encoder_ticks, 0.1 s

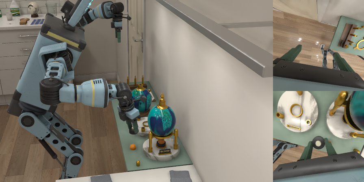R joints 127 100 -104 104 93 -72 -25, 391 -573 882, 22 11 -97, 46 -89 0, 40. L joints 142 62 -89 112 -71 106 -128, 434 320 1078, 0 0 -100, 0 -100 0, 110. Torso joints 391. Base. Camera 176 -1940 1694, 15 90 -41, 99 -17 -1
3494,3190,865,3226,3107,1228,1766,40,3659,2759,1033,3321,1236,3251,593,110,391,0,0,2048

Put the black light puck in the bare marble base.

3478,3144,878,3282,3057,1242,1984,1,3659,2759,1033,3321,1236,3251,593,110,391,0,0,2048
